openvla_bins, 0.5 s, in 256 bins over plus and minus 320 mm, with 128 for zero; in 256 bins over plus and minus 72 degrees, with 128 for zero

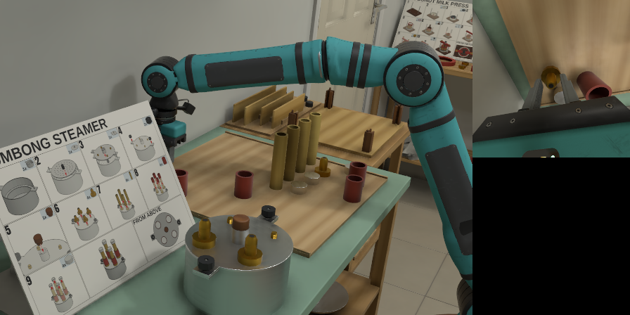R -183 22 1580, -8 92 39, 86 26 -44, 35. Camera 1514, 7 -92 -39

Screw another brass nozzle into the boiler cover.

128 124 127 128 127 127 1
